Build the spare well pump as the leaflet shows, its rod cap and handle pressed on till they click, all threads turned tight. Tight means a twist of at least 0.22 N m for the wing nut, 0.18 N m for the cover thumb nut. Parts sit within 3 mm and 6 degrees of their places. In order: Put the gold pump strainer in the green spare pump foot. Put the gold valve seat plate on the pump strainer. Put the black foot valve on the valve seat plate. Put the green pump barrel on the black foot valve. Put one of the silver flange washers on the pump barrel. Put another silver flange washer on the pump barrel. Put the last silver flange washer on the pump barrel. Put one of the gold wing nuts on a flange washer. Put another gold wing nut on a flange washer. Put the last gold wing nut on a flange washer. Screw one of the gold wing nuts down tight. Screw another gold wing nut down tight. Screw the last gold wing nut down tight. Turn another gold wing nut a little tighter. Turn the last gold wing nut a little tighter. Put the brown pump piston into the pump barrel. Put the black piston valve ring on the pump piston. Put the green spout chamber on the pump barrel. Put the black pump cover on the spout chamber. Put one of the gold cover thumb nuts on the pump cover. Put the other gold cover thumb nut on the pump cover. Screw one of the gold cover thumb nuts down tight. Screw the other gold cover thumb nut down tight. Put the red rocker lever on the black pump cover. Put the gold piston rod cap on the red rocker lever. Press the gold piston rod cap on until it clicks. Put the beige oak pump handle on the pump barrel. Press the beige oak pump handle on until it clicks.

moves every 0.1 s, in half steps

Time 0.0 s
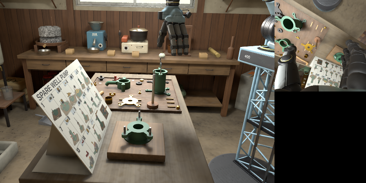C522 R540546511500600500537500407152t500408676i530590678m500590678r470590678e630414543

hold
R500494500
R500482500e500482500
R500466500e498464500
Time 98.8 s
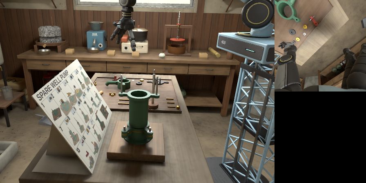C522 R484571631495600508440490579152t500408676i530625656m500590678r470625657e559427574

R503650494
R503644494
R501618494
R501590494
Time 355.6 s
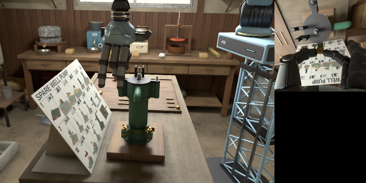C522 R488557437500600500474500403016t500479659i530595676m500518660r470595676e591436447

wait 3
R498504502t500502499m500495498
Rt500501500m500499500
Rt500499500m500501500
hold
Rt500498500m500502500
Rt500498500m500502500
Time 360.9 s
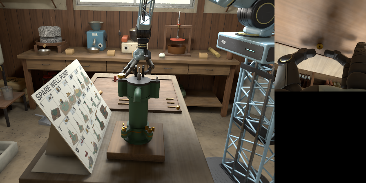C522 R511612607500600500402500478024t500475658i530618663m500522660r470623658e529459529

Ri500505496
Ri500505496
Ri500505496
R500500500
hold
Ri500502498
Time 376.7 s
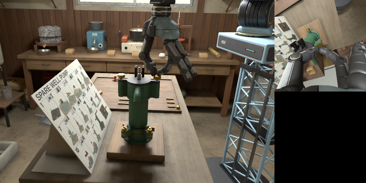C522 R520553434500600500582500442000t500486674i530611668m500506674r470613666e592407482

R502508500500598500500t500502500i500498501m500499501r500492505e524508465
R502508502500598500500i500498501m500500501r500492505e522508466
R502508502500598500500r500492505e522510464
R502508500500598498500t500500501i500497502m500503502r500495503e522512464
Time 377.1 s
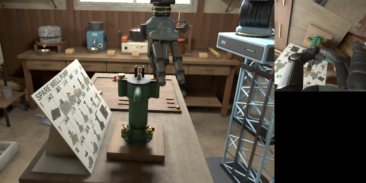C522 R520552434499600500522500402000t500486674i530608670m500506674r470604672e598409475

R502508500500598498500t500499501i500498501m500504502r500499500e522514462
R502508500500596500500t500498501i500501499m500505502r500503497
R502510500500596500500i500504497m500506503r500507496
R502508500500598500500i500505496m500506503r500509494
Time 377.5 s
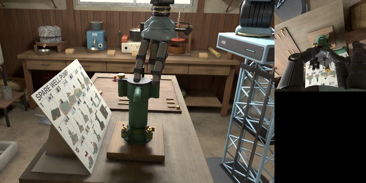C522 R519553435500600500451500413000t500486674i530608669m500507674r470605671e603411468

R502508500500598500500i500505496r500509494e527518457
R502508500502598500500i500504497m500505503
R502508500502598500500
R502508500500598500500t500499501m500504502
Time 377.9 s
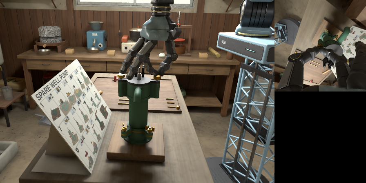C522 R519553435500600500408500460000t500486674i530613666m500507674r470613666e608415460

R502508500500598500500i500499501r500500501e527526457
R502508500500596502500r500499501e530530453
R502508500502594502500i500498501m500503502r500497502e529530457
R502508502502594500500r500499501e525532457
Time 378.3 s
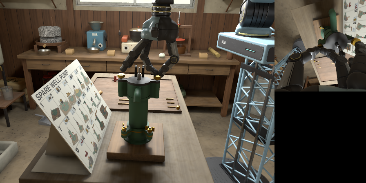C522 R520553435500600500408500540000t500486674i530612667m500508674r470612667e614419451

R502508502500594500500i500499501r500499501e525534457
R500508500500594500500i500499501r500498501e525534457
R500508500500594500500m500503502r500501499e523538456
R500508500502592500500t500498501i500500499m500504502r500501499
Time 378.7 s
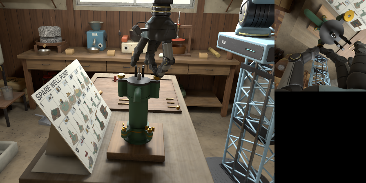C522 R520553435500600499456501590000t500486674i530611668m500507674r470611668e620426443

R502508500502592500500i500502499
R502508500502592500500i500503498m500505503r500502499
R502508502500590502500i500503498r500503498e523544460
R500508502500590502500i500502498e523548460
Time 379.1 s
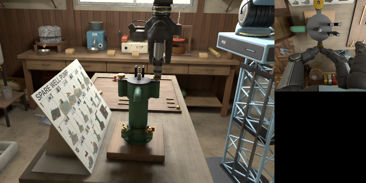C522 R520553435500600499523501597000t500485674i530613666m500507675r470614666e625434435

R500508500502588500500i500502498e518546464
R500508500502558498500t500498501i500502499r500502498e509532475
R500508502502522500500i500503499m500506503r500502498
R500508502500506500500i500502498r500503498
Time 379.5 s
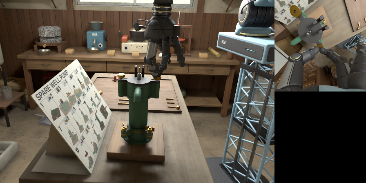C522 R520553435500600500562500579000t500485674i530617663m500507675r470616664e627439431

Ri500502498r500503498
Rr500502498
R500504502i500503498r500502498
R500496502502496500500m500507503
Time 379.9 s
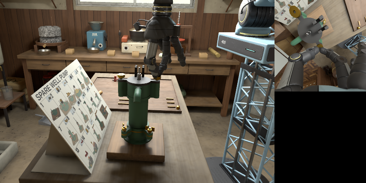C522 R520553435500600500562500578000t500485675i530619661m500507675r470619662e627439431

R500492502502468500500i500502499
R500492502500434500500i500501499r500502499
R498492502500416498500i500504497m500503501r500505496e482462532
R498496500500412498500i500503497e482466530
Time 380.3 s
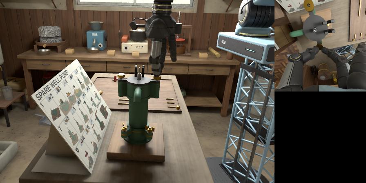C522 R520551435500600500525500597007t500483675i530620661m500514678r470623659e625433435

R498500498500410500500
R500500500500410500500i500505496r500502498
R500498502500410500500e480466536
R500498500500408498500i500503497
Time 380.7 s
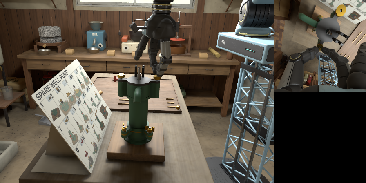C522 R520551435500600500466500594008t500483675i530623658m500514678r470623659e621426443

R500500498500408498500e476470537
R498500500498408500500
R500498502498408500500e476472537
R500498502500408500500
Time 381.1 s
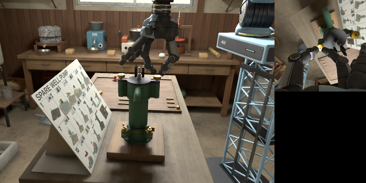C522 R520551435500600500409500542008t500483675i530625656m500514678r470623659e615419452

R500500498500408500500
R500500498500406498500
R500500502500404498500e474482535
R500500500500404500500
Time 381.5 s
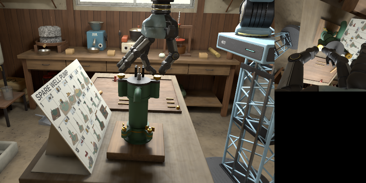C522 R520551435500600500404500471008t500483675i530625656m500514678r470623659e609414460

R502500498500404500500
R502498500500404498500e474484535
R500500502500404498500
R500500500498404500500e476488531
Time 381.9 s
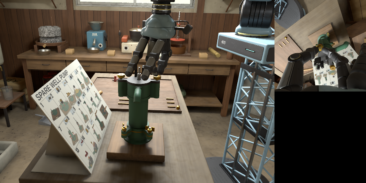C522 R520551434500600500449500414008t500483675i530625656m500514678r470623659e604410468

R500500500498404500500
R502500502500404500500
R500500502500404500500
R502500500500406498500e476494529
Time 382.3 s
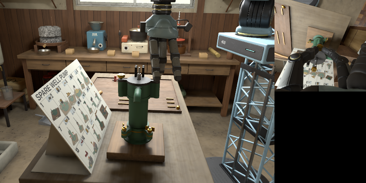C522 R520551434500600500520500402008t500483675i530625656m500515678r470623659e599408475

R502500500500406498500
R500500500500408500500
R500498502500408500500e481496526
R502498502500408498500
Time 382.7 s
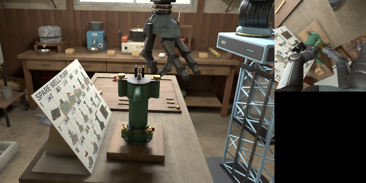C522 R520551435500600500579500439008t500483675i530625656m500515678r470623659e594407482

R502500500498408498500
R500502502498408500500
R498500502500408500500e481498524
R500502500500408500500
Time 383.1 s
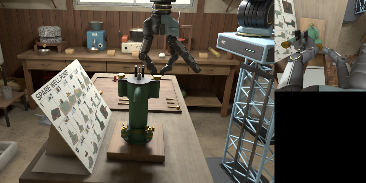C522 R520551435500600500600500505008t500483675i530625656m500515678r470623659e589407488

R500506500500408500500
R500506504500430500500
R500502502498468500500
hold
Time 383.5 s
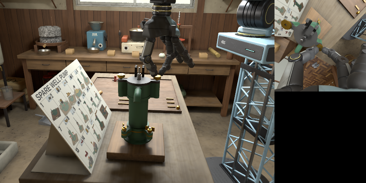C522 R520552435500600500585500552008t500483675i530625656m500515678r470623659e585407492

R500500498500500500500
hold
hold
R502506500
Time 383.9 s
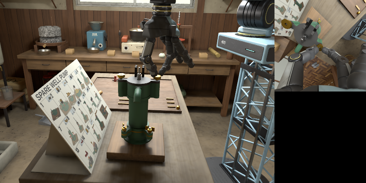C522 R520552435500600500585500553008t500483675i530625656m500515678r470623659e585407492

R502512500500506500500
R500510500500530500500e492504499
R500510500500556498500t500499501e499504492
R500510500500568498500
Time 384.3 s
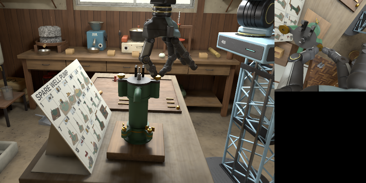C522 R520553435500600500594500533008t500484675i530625656m500515677r470623659e585407492

R502508500500580500500
R502508500502592500500m500501501
R502510502502596498500t500498501
R502510502500598498500e520506464
